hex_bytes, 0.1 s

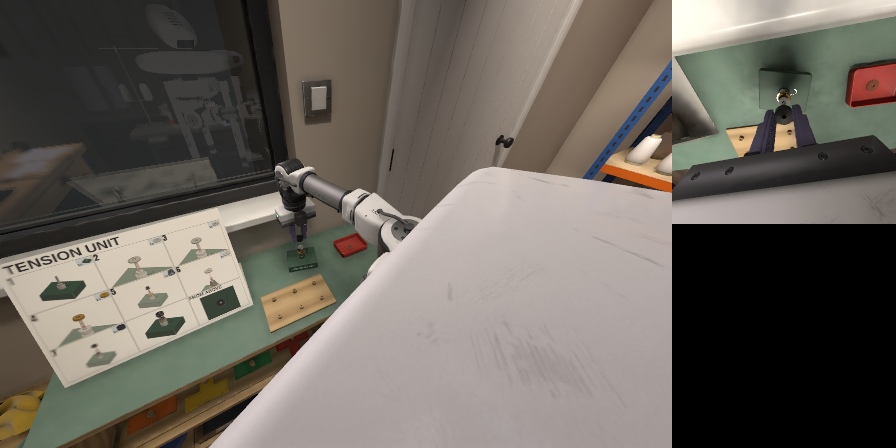R -120 488 545, 0 100 0, 85 0 53, 24. Base. Camera 610, 0 62 78, 100 0 0

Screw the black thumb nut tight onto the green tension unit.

7F980985F800800800D6C800800800
